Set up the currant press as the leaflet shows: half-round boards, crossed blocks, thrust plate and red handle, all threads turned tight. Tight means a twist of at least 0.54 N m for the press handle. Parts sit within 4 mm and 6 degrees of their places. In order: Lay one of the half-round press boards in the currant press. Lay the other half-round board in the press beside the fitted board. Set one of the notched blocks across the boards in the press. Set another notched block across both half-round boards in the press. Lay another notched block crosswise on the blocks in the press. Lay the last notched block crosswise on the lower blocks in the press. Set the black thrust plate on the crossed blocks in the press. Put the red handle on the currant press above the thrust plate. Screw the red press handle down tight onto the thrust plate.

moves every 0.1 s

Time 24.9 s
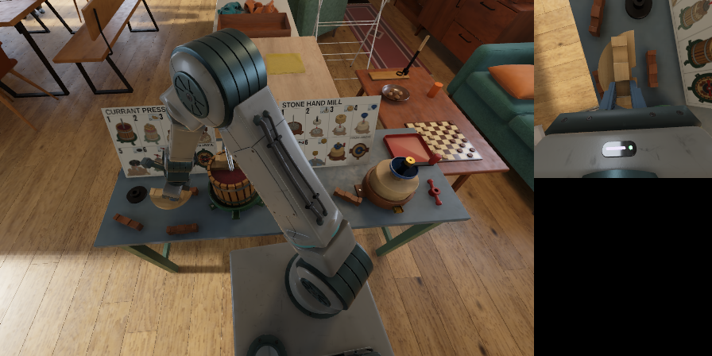C557 R422666340461592503508500600024e488542315 E492557

R521454500499506498500
R524455500500506499500
R530459500500504499500
R535464500500502498500
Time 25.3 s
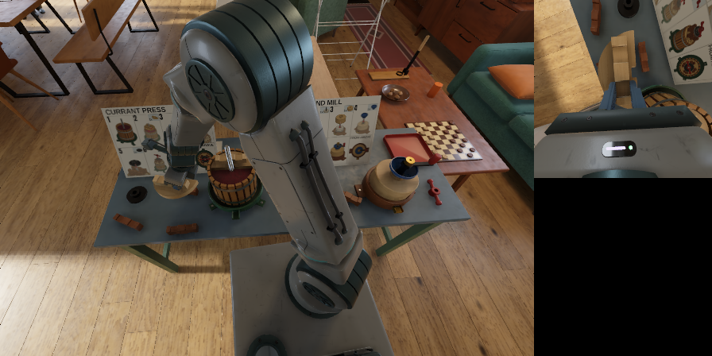C557 R433647340463593505515501599024e499529300 E492557

R541471501500499498500
R545478502500497499500
R549487505499495499500
R550496507499492499500
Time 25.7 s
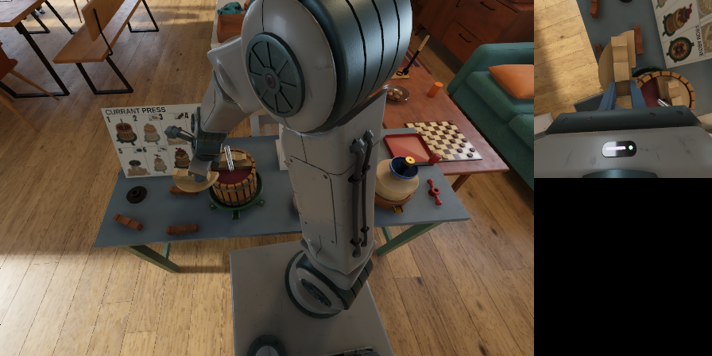C557 R453639342465593503509501600024e513522293 E492557

R548503511500491501500
R546507516500491502500
R541511519500491503500
R534514520500491503500
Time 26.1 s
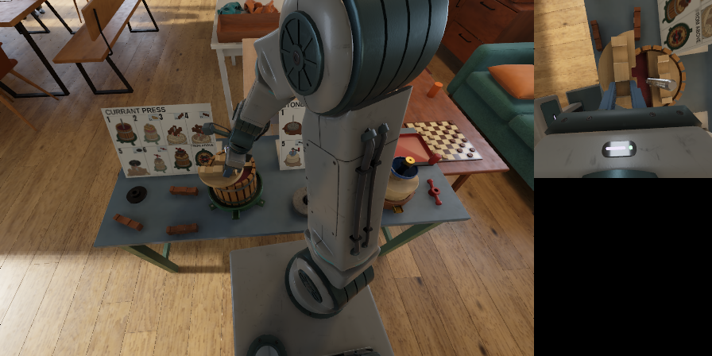C557 R472643349461592497495501600024e520522297 E492557

R523514517500493503500
R513512513500496502500
R506507507
hold
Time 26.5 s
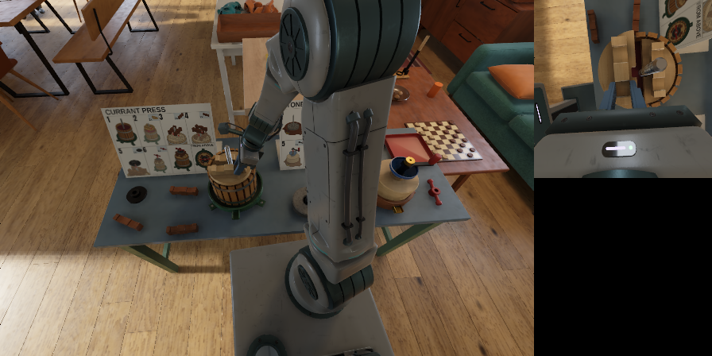C557 R477647353459591495490501600024e520525305 E492557

hold
hold
R499502506
R499504511
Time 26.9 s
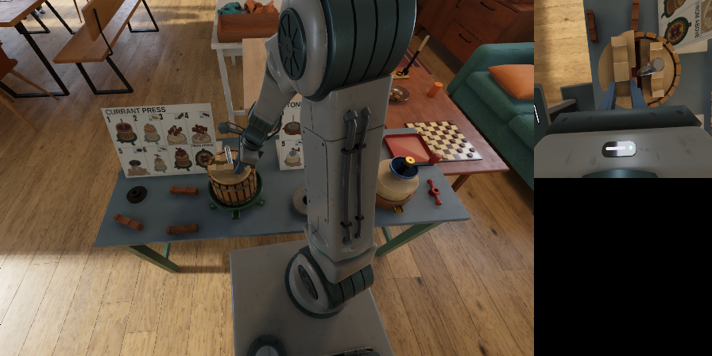C557 R476647355459591495490501600024e520525306 E492557

R499506511500499499500
R499506507
R499505503
R500506501
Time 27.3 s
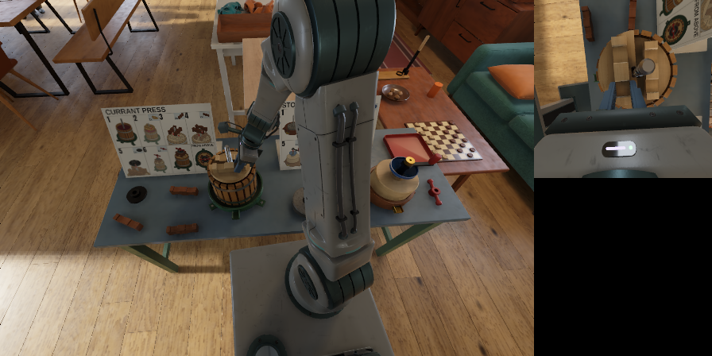C557 R476650358460592495489501599024e518527310 E492557

R501509500
R501512499
R500512500
R500510500
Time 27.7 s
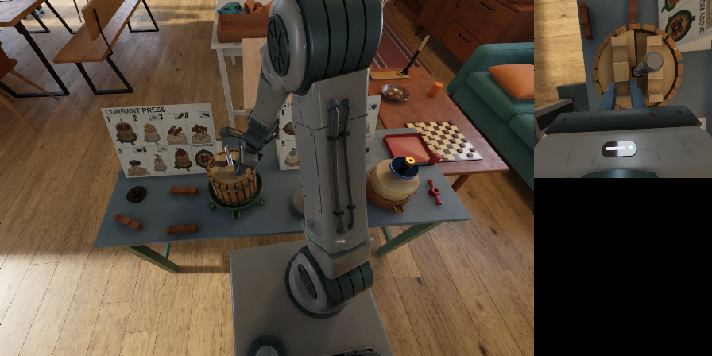C557 R476655358460591495489501599024e517529314 E492557

R500507500
R500505500
hold
hold
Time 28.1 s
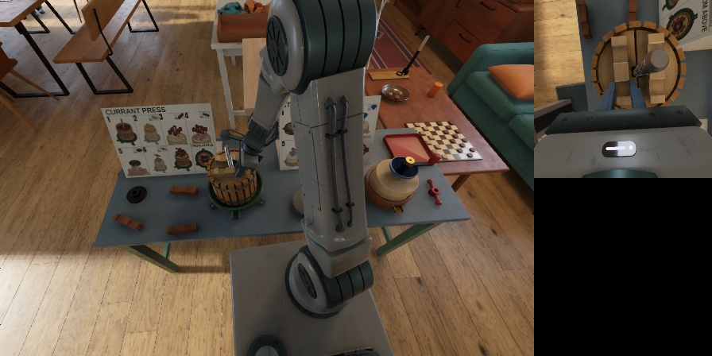C557 R476657358460591495489500599024e517530316 E492557

R501501500500500500510
R501500500
hold
R500498500
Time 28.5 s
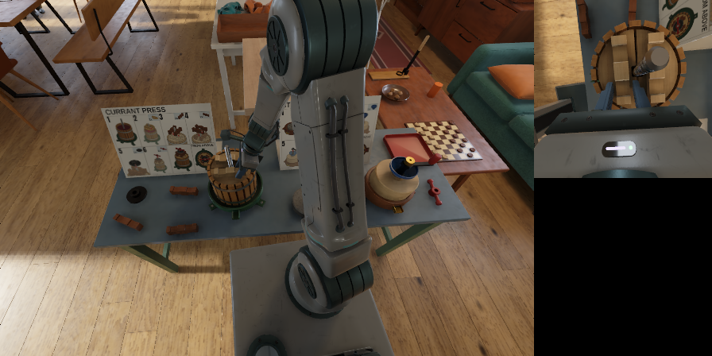C557 R476657358460591495489500599034e517530316 E492557

R501494500
R502489500
R503482500
R504476499
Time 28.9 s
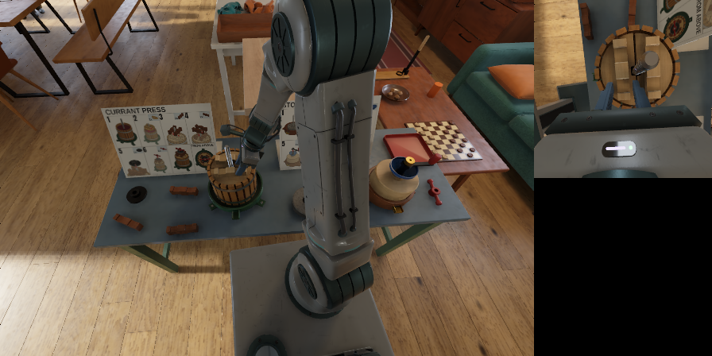C557 R477651358460591496489500599034e518528312 E492557

R503473490500499501500
R500473479499496502500
R494475467499495503500
R485479459499495505518
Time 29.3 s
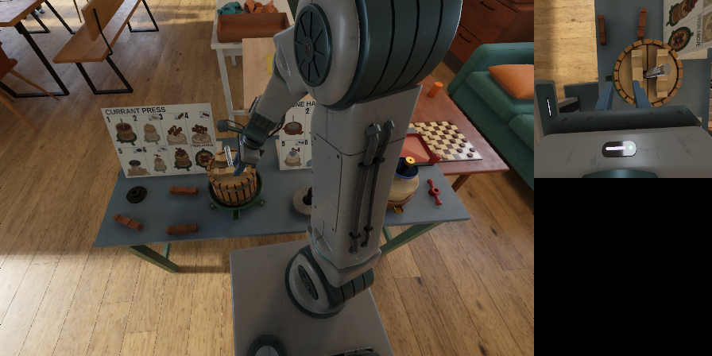C557 R476640347457590493484500599036e523522299 E492557

R474486458499496505500
R466494462499498505500
R460503467499501506500
R457509471499502506500
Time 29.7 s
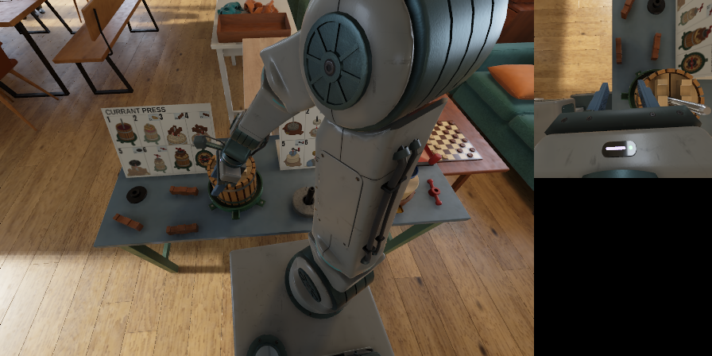C557 R461638331450586491483500599052e524520291 E492557

R456516476499502505500
R457523480499503504500
R461530485500503503500
R466537489500502502500e465519532
